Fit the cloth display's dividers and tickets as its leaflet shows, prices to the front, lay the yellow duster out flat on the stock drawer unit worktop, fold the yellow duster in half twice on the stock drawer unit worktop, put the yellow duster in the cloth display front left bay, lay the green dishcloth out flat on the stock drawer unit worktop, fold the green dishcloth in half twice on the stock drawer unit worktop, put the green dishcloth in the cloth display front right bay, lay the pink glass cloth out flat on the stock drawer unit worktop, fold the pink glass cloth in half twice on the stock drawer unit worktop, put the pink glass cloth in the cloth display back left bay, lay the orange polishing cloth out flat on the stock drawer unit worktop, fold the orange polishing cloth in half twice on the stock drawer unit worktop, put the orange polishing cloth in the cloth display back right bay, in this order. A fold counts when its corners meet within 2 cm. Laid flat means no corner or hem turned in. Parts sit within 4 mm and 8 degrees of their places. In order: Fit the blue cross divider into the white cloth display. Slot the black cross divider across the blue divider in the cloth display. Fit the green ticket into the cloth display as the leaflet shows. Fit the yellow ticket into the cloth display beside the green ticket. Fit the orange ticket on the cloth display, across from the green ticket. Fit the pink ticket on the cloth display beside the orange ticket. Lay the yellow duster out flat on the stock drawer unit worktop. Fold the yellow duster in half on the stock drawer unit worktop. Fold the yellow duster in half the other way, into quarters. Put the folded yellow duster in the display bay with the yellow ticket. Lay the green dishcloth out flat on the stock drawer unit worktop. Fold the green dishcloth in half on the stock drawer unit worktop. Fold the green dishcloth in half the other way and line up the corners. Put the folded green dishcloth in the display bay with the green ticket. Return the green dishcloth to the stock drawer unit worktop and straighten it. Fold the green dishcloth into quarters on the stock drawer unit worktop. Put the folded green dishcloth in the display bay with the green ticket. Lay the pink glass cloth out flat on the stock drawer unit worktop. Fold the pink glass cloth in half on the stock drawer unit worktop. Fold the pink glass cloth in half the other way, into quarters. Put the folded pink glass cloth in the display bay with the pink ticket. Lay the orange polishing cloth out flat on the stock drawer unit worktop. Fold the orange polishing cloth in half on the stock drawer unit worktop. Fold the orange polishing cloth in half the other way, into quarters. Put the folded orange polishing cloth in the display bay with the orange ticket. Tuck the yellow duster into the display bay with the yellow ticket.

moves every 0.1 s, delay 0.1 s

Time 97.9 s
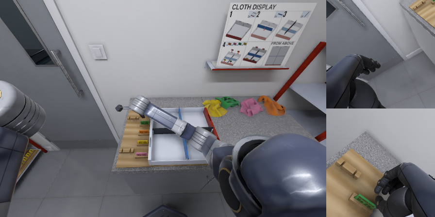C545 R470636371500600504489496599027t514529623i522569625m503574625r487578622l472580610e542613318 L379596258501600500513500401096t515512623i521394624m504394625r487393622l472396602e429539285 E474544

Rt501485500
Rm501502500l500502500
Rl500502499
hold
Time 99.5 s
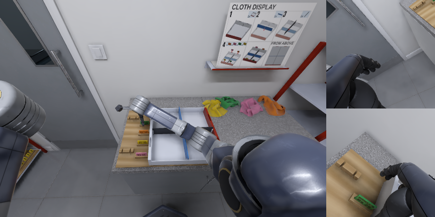C545 R469636371500600504490496599096t515490624i523600625m506603626r490540567l478539560e542614318 L379596258501600500513500401096t515512623i521394624m504394625r487393622l472396602e429539285 E474544

R500509500503503500500t500512500i500488500m500488500
R500511499503503500500i500488500m500488500
R500512499501502500500i500489500m500488500
R501510500t500504498i500488500m500488500
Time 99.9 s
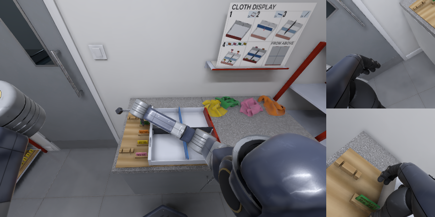C545 R469640372500600508494492599067t515504625i523585625m506587625r490540566l478539560e542616316 L379596258501600500513500401096t515512623i521394624m504394625r487393622l472396602e429539285 E474544

R501507500t500510500i500488500m501488500
R501505499t500512500i500488500m501488500
Rt500512500i500489500m500488500
Rt500510500i500495500m500493500
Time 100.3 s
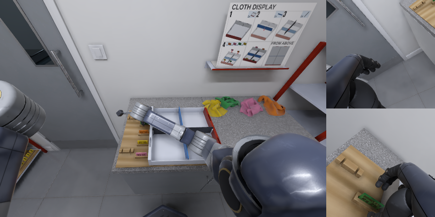C545 R469643372500600508494492600042t515514624i523570626m507572625r490540566l478539560e542617315 L379596258501600500513500401096t515512623i521394624m504394625r487393622l472396602e429539285 E474544

Rt500510500i500496500m500495500
Rt500510500m500497500
Rt500505499i500495499m500495499r500500499l501500499
Rt500500499i500499500m500499500l501500500
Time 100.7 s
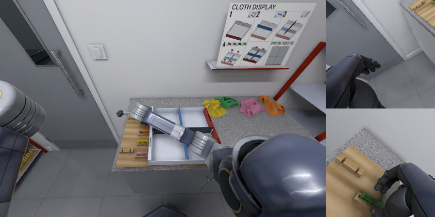C545 R469643372500600508494492600026t515525624i523565626m507566625r490540566l478539560e542617315 L379596258501600500513500401096t515512623i521394624m504394625r487393622l472396602e429539285 E474544

Rt500504499i500498499m500498499
R501499500t501516496i499494498m499494497r500500498l500500498
Rt503526492i498489496m499489495r500500497
Rt500498501i500503501m500503501r500500501l500500501
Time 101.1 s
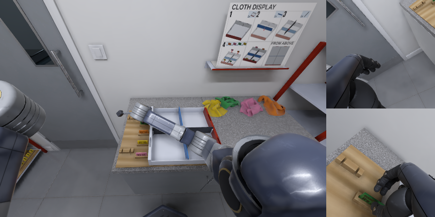C545 R469643372500600508494492600008t516536622i523559624m506560623r490540565l479539558e542617315 L379596258501600500513500401096t515512623i521394624m504394625r487393622l472396602e429539285 E474544

Rt499488504l500500502
hold
R501501499i501503501
R500502499
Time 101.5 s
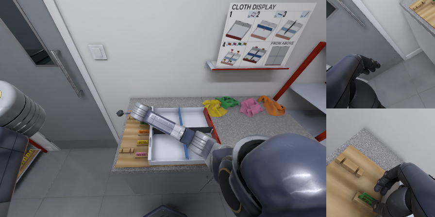C545 R469643372500600508494492600019t515530624i523563625m506564625r490540566l479539560e542617315 L379596258501600500513500401096t515512623i521394624m504394625r487393622l472396602e429539285 E474544

R500503499
R501504499m500499500
R501505499t500501500i500499500
R501506499
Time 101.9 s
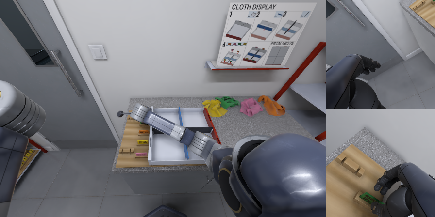C545 R469645372500600508494492600020t515529624i524564626m506564625r490540566l479539560e543618314 L379596258501600500513500401096t515512623i521394624m504394625r487393622l472396602e429539285 E474544

R501506499
R501505499
R501504499
R501504499
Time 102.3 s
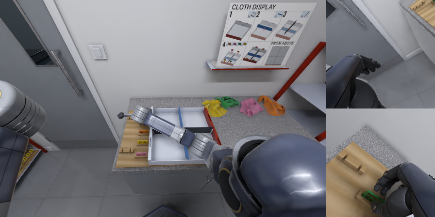C545 R469648372500600508494492600018t515530624i524563626m506564625r490540566l479539560e543618313 L379596258501600500513500401096t515512623i521394624m504394625r487393622l472396602e429539285 E474544

hold
R500501499
hold
hold
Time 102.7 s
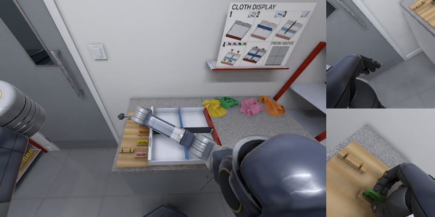C545 R469649372500600508494492600018t515530624i524563626m506564625r490540566l479539560e543619313 L379596258501600500513500401096t515512623i521394624m504394625r487393622l472396602e429539285 E474544

Ri500498500
Rt500505500i500494500m500496501
hold
Ri500494500m500495500
Rt500504500i500494500m500494500
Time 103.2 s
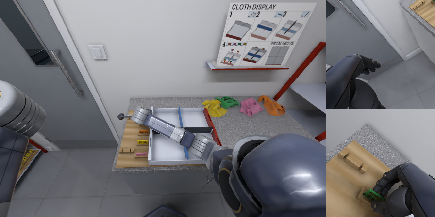C545 R469649372500600508494492600010t515534624i524558626m506560626r490540566l479539560e543619313 L379596258501600500513500401096t515512623i521394624m504394625r487393622l472396602e429539285 E474544

Rt500504500i500494500m500494500
Rt500504500i500495499m500494500
Rt500501500i500497499m500497499
Rt501515494i498491496m500494496r500500498l500500498
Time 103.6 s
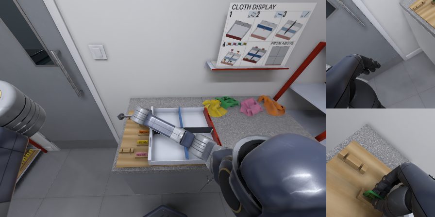C545 R469649372500600508494492600002t515537625i524553626m506553626r490540566l479539560e543619313 L379596258501600500513500401096t515512623i521394624m504394625r487393622l472396602e429539285 E474544

Rt503528487i496486494m499489493r500500497
Rt505536480i494481491m498485490l501500497
R501499499t504534481m498485491r500500497
Ri494480491r500500497l501501497
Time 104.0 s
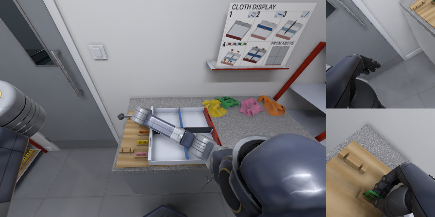C545 R469649372500600508494492600000t516539624i525552626m507552624r490540563l479539557e543619312 L379596258501600500513500401096t515512623i521394624m504394625r487393622l472396602e429539285 E474544

Rr500500497
Rt504533482i494480490r500500497l500500498
Rr500500497l500500498
R501498499
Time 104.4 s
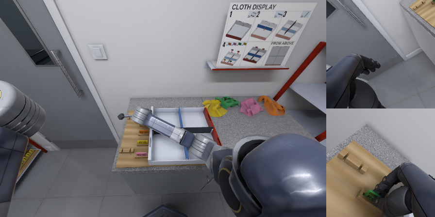C545 R469649372500600508494492600000t516540623i524552626m508552624r490540560l479540554e543619312 L379596258501600500513500401096t515512623i521394624m504394625r487393622l472396602e429539285 E474544

R501497499r500501498l500501498
R501495499
R501493499
R501493499r499501499l500501499e500495505
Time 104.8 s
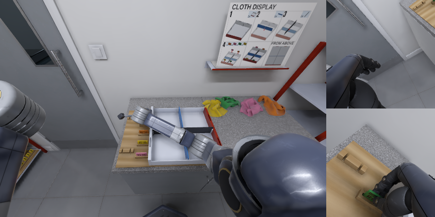C545 R469648372500600508494492600000t516540623i524552626m508552624r491541558l479541552e543618313 L379596258501600500513500401096t515512623i521394624m504394625r487393622l472396602e429539285 E474544

R500493499
R500493499
R500494499t505534482r500501499
R501496499
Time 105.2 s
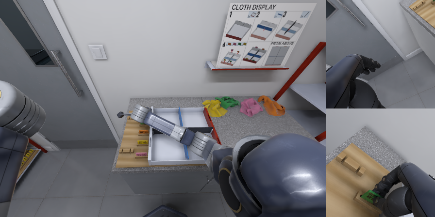C545 R469646372500600508494492600000t516539623i524552626m508552624r490542557l478542551e543617314 L379596258501600500513500401096t515512623i521394624m504394625r487393622l472396602e429539285 E474544

R501498499
hold
hold
R501489499
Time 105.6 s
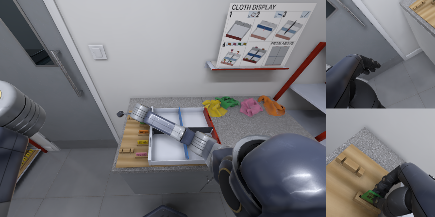C545 R469645372500600508494492600000t516539624i524552626m508552624r490542556l478542551e543617314 L379596258501600500513500401096t515512623i521394624m504394625r487393622l472396602e429539285 E474544

R502477499
R505468499500498500500
R511464500500495500500
R523469501500490500500e520494505
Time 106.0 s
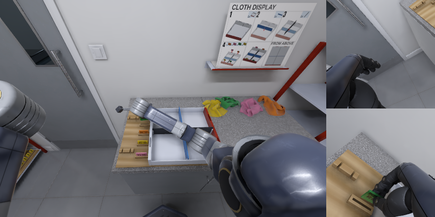C545 R472632372499600508490492599000t516539624i524552626m508552624r490542556l478542551e543614318 L379596258501600500513500401096t515512623i521394624m504394625r487393622l472396602e429539285 E474544

R534478502500486500500e532500498
R539489502501484500500e536506489
R540497501501483500500
R540500501500483499500
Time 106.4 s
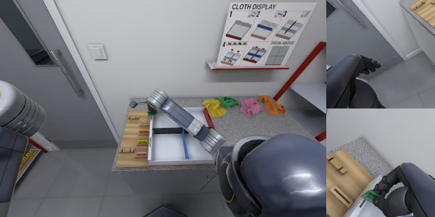C545 R487626373498600509468491594000t516539624i524552626m508552624r490542556l478542551e558616313 L379596258501600500513500401096t515512623i521394624m504394625r487393622l472396602e429539285 E474544

R539500501500483499500
R538500500501483499500
R538500501501483499500
R539500501501483499500e524498484
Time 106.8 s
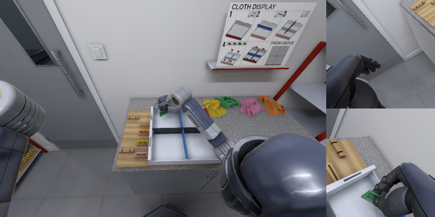C545 R504627374497600509444491583000t516539624i524552626m508552624r490542556l478542551e570619304 L379596258501600500513500401096t515512623i521394624m504394625r487393622l472396602e429539285 E474544

R539500501500483500500e523496487
R539500502500483500500e520495490
R538500502501483499500
R538499501501483499500
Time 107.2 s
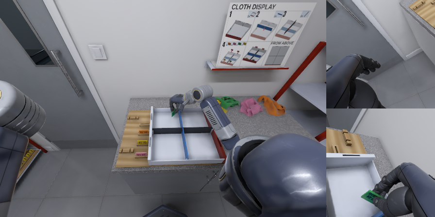C545 R519627376495600509427491568000t516539624i524552626m508552624r490542556l478542551e577617300 L379596258501600500513500401096t515512623i521394624m504394625r487393622l472396602e429539285 E474544

R538500501501483499500
R539500501500483499500
R539499501500483499500
R538500501501483499500
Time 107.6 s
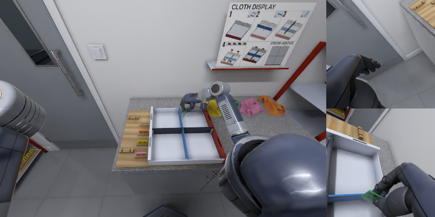C545 R538627377494599508411491544000t516539624i524552626m508552624r490542556l478542551e585613298 L379596258501600500513500401096t515512623i521394624m504394625r487393622l472396602e429539285 E474544

R538500501501483499500
R538500501501483499500t506534482m497485492e513481508
R539499501501483499500e513479510
R539501500501483499500e510479511
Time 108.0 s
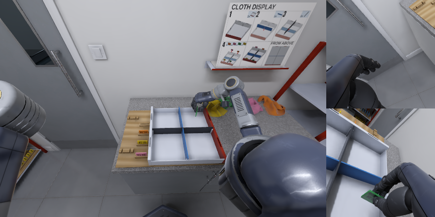C545 R555627378493599508402491520000t516540624i524552626m506553625r490542556l478542551e590606301 L379596258501600500513500401096t515512623i521394624m504394625r487393622l472396602e429539285 E474544

R538504500501484499500e508480512
R538510501502485498500
R536516502503487498500
R525517501503491499500
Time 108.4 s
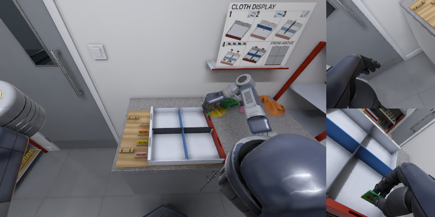C545 R571632379492599509400492497000t516540624i524552626m506553625r490542556l478542551e593598305 L379596258501600500513500401096t515512623i521394624m504394625r487393622l472396602e428539285 E474544

R512515499
R503508499500499499500
R500502499
hold
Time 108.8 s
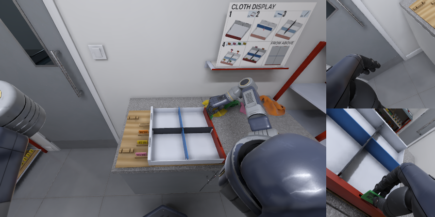C545 R574636379492599510400493493000t516540624i524552626m506553625r490542556l478542551e593598306 L379596258501600500513500401096t515512623i521394624m504394625r487393622l472396602e428539285 E474544

R500499498501500499500
hold
R499499499500500500500
hold
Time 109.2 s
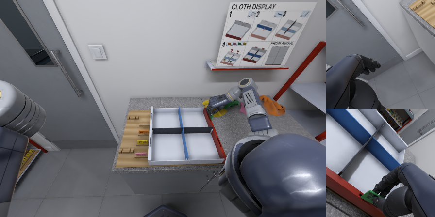C545 R575636379493599510400494493000t516540624i524552626m506553625r490542556l478542551e593598306 L379596258501600500513500401096t515512623i521394624m504394625r487393622l472396602e428539285 E474544

hold
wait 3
R499498498
hold
R499499498
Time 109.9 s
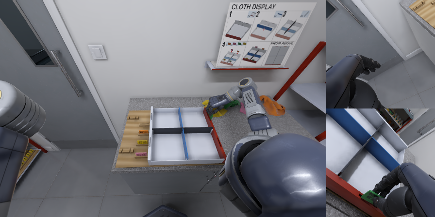C545 R574636379493599510400493493000t516540624i524552626m506553625r490542556l478542551e593598306 L379596258501600500513500401096t515512623i521394624m504394625r487393622l472396602e428539285 E474544

hold
hold
R499499499500501501500
R499499499500502501500
R499499499500503501500
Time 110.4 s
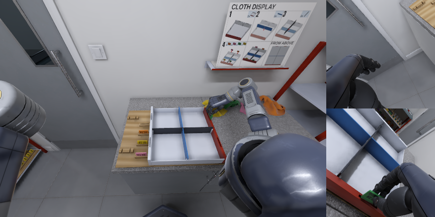C545 R574636379492599510400493495000t516540624i524552626m506553625r490542556l478542551e593598306 L379596258501600500513500401096t515512623i521394624m504394625r487393622l472396602e428539285 E474544

R500499499500503501500
hold
R499499498
hold
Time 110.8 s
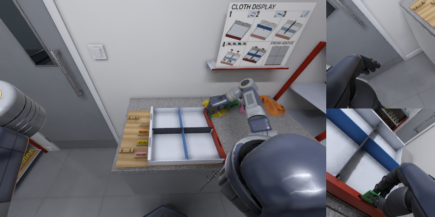C545 R574636379491599510400492497000t516540624i524552626m506553625r490542556l478542551e593599305 L379596258501600500513500401096t515512623i521394624m504394625r487393622l472396602e428539285 E474544

Ri494480490m499486492
hold
hold
R500500498
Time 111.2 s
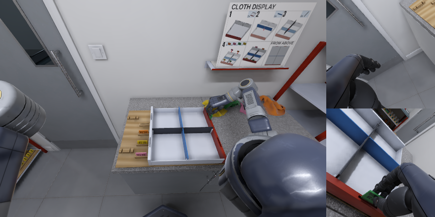C545 R574636379491599510400492497000t515540624i524552626m504553625r490542556l478542551e593599305 L379596258501600500513500401096t515512623i521394624m504394625r487393622l472396602e428539285 E474544

R500501497m501487493
R500502497
R500502497
Rm499485492
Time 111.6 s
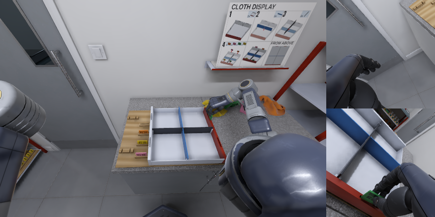C545 R574637379491599510400492497000t515540623i524552626m507553625r490542556l478542551e593600304 L379596258501600500513500401096t515512623i521394624m504394625r487393622l472396602e428539285 E474544

R500501498
hold
R500501498m501487493
R500499499
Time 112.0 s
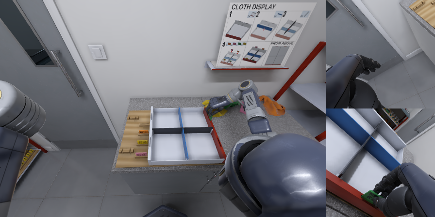C545 R574638379491599510400492497000t515540624i524552626m504552625r490542556l478542551e593600304 L379596258501600500513500401096t515512623i521394624m504394625r487393622l472396602e429539285 E474544

hold
Rm498485492
hold
hold
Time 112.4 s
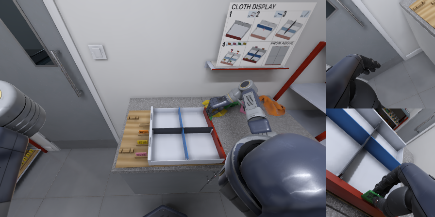C545 R574638379491599510400491497000t516540624i524552626m506553625r490542556l478542551e593600304 L379596258501600500513500401096t515512623i521394624m504394625r487393622l472396602e429539285 E474544

hold
hold
R499500498
hold
R499501498499500500500
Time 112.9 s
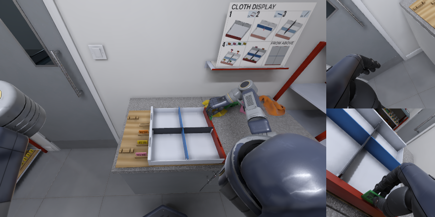C545 R574638378491599510400492497000t515540624i524552626m506553625r490542556l478542551e592600304 L379596258501600500513500401096t515512623i521394624m504394625r487393622l472396602e429539285 E474544

R500502499498500500500
R500502499497500500500
R499501499497500500500
R499502499497500500500
